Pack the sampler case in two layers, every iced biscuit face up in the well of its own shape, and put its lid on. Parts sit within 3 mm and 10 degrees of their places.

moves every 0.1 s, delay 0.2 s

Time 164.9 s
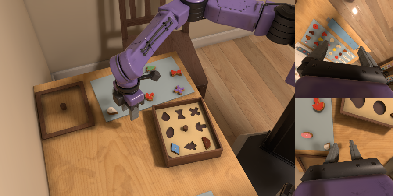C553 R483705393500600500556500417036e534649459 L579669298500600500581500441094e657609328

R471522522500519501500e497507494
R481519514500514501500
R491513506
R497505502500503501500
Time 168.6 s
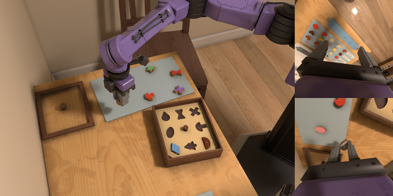C553 R479701402499600499571500429026e536649463 L579669298500600500581500441094e657609328

R527500494500469500500
R527500494500469500500
R527500494500468499500
R527500494500468499500
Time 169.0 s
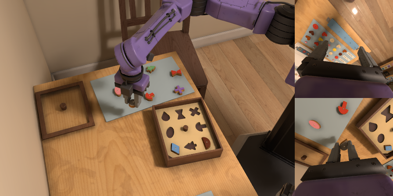C553 R489701399499600500593501464026e538649467 L579669298500600500581500441094e657609328

R526500494500469499500
R526500495500469500500
R527500494500469500500
R527501494500468500500
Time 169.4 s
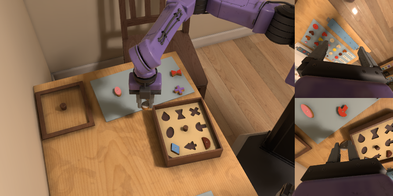C553 R499702397500600500600500504026e539650471 L579669298500600500581500441094e657609328

R526504494500469499500
R524507495500470499500
R521510496500472500500
R516510497500477500500
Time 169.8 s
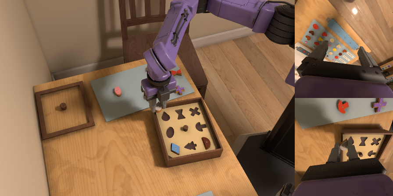C553 R509702395500600500590500544026e540651473 L579669298500600500581500441094e657609328

R510509498500483500500
R505505499
R502502499500497500500
hold
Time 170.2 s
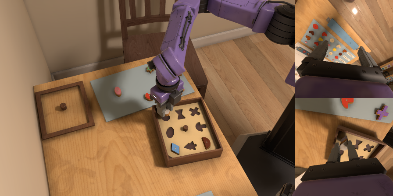C553 R514706394500600500574500567026e541651474 L579669298500600500581500441094e657609328

hold
R500507500500500500500
R500514501500499500500
R500516501
R500514501
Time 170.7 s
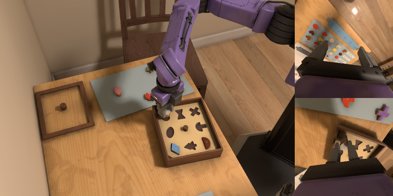C553 R514707394500600500574500568026e541652474 L579669298500600500581500441094e657609328

R500510500
R500507500
R500504499
R500503500500500500510
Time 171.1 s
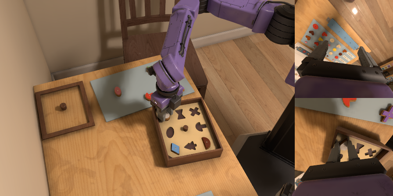C553 R514712394500600500573500568026e541652474 L579669298500600500581500441094e657609328

hold
hold
hold
hold
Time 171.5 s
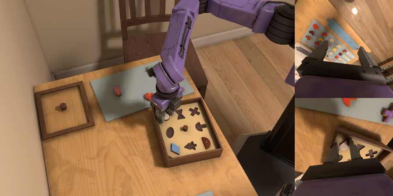C553 R514714394500600500573500568035e541652473 L579669298500600500581500441094e657609328

R500500500500500500493
hold
hold
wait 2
R500494500
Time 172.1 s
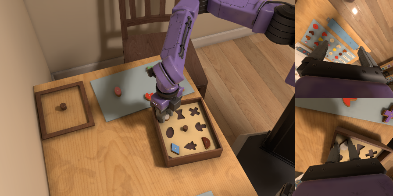C553 R514714394500600500573500568028e541652473 L579669298500600500581500441094e657609328

R500487500
R500480500
R500478500
R498481502500503500500
R494486504500506500500
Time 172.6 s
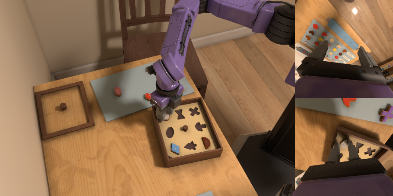C553 R514710394500600500573500568028e541652474 L579669298500600500581500441094e657609328

R486492511500508500500
R477495517500509500500
R466498525500510500500
R459499531500511500504
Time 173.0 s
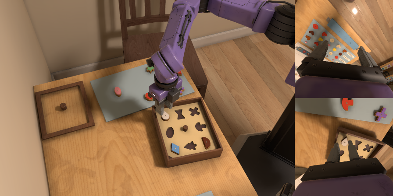C553 R512704396500600500577500564028e541652475 L579669298500600500581500441094e657609328

R455500535500511500500
R454501536500510500500
R453505536501510501500
R454510535501510501500
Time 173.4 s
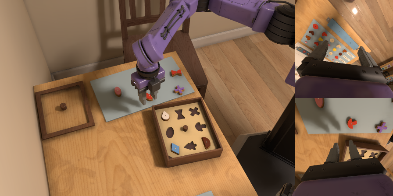C553 R498704406501600499585500553032e543653477 L579669298500600500581500441094e657609328

R457517532501510501500
R463521528500510501500
R472522521500508501500
R482519514500506501500
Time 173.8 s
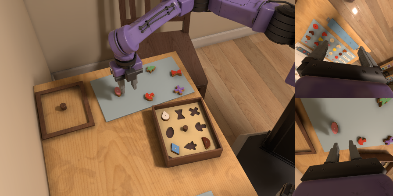C553 R481707419501600500591499541032e542652476 L579669298500600500581500441094e657609328

R491512506
hold
R500501500
hold
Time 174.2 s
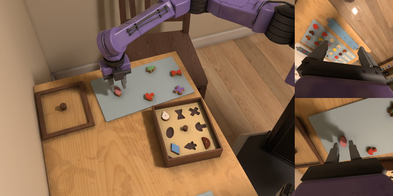C553 R472714425501600500594500534032e541652474 L579669298500600500581500441094e657609328

R500500500
R500501500
R500507500
R500512500
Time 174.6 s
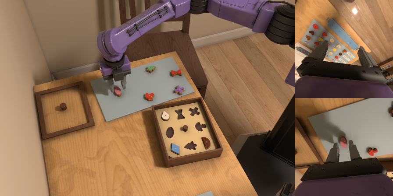C553 R472714426500600500594500534032e541652474 L579669298500600500581500441094e657609328

R500513500
R500510500
R500506500
hold
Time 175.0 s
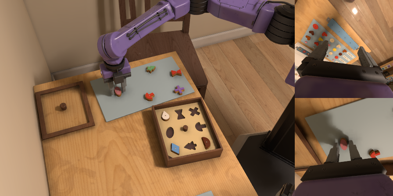C553 R472718426500600500594500534032e541652473 L579669298500600500581500441094e657609328

hold
R501499500500500500486
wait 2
R500500500
hold
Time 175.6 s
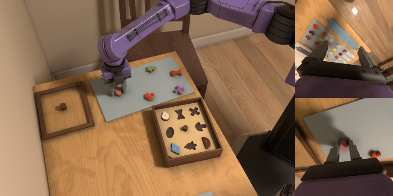C553 R472719426500600500594500534032e541653473 L579669298500600500581500441094e657609328

hold
R500499500
R500493500500500500495
R500484500
R501474500
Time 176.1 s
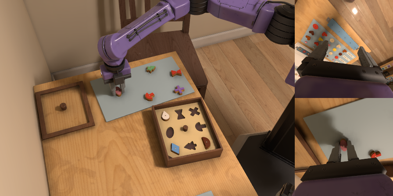C553 R472719426500600500594500534023e541653473 L579669298500600500581500441094e657609328

R501469500
R501477500
hold
hold
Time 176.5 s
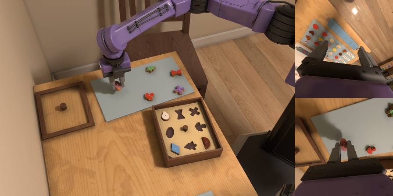C553 R472710426500600499594501534023e541652474 L579669298500600500581500441094e657609328

hold
hold
R506489494500503500500
R512480487500506500500
